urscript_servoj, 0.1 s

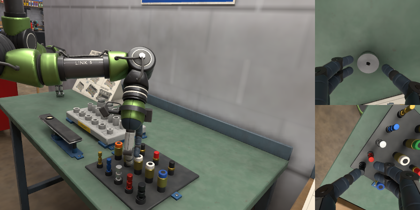R joints -1 5 90 -39 -105 -79, 478 -281 122, 0 0 -100, 30 96 0, 23, tips 0 -20 145, 12 19 146, -12 19 146. L joints 76 -3 86 -15 -46 -155, 162 627 35, 1 -3 -100, -8 100 -3, 52, tips 0 35 146, 12 -34 147, -12 -34 147. Torso joints 837. Base. Camera 400 -798 440, 24 92 -32, 97 -22 9
servoj([-0.0125, 0.0917, 1.5730, -0.6832, -1.8391, -1.3850]) # right
rq_move(209) # right
set_thumb([0.000, -0.020, 0.145]) # right
set_index([0.012, 0.019, 0.146]) # right
set_middle([-0.012, 0.019, 0.146]) # right
servoj([1.3288, -0.0554, 1.4932, -0.2657, -0.8111, -2.6988]) # left
rq_move(149) # left
set_thumb([0.000, 0.035, 0.146]) # left
set_index([0.012, -0.034, 0.147]) # left
set_middle([-0.012, -0.034, 0.147]) # left
set_torso([0.837])
set_base([0.000, 0.000, 0.0000])

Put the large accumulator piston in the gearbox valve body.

set_thumb([0.000, -0.021, 0.145]) # right
set_index([0.012, 0.020, 0.147]) # right
set_middle([-0.012, 0.020, 0.147]) # right
servoj([1.3329, -0.0511, 1.4838, -0.2671, -0.8038, -2.7019]) # left
rq_move(148) # left
set_thumb([0.000, 0.036, 0.146]) # left
set_base([0.000, 0.000, -0.0001])
